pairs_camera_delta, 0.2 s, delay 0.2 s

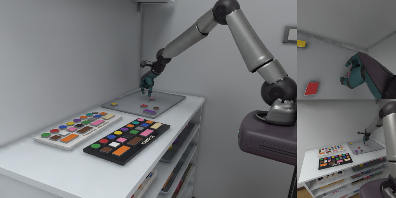R -12 -32 1264, -5 96 27, -57 -25 79, 24, tips 15 20 124, 15 74 125, 6 43 74, -10 41 66, -21 40 59. Base. Camera 362, 5 -96 -27

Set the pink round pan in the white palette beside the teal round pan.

position x=+34 y=+8 z=+45 rotation rx=+0.1 ry=-2.4 rz=-0.6 grip=+1 thumb thumb_x=+0 thumb_y=+0 thumb_z=+0 index index_x=+0 index_y=+0 index_z=+0 middle middle_x=+0 middle_y=+0 middle_z=+0 little little_x=+0 little_y=+0 little_z=-1 | base forward=+0 left=+0 turn_left=+0.0
